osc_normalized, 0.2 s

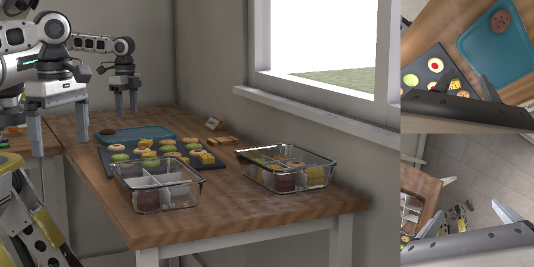R 360 -355 1000, 1 0 -100, -28 -96 0, 110. L 172 484 892, 0 -1 -100, 29 96 -1, 60. Base. Camera 884 -1376 1268, -24 94 -22, 97 24 -3

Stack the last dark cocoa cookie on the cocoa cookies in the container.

[0.000, 0.000, 0.000, 0.000, 0.000, 0.000, -1.00, -0.237, 0.186, -0.001, 0.006, 0.003, -0.012, -0.09, 0.000, 0.000, 0.000]
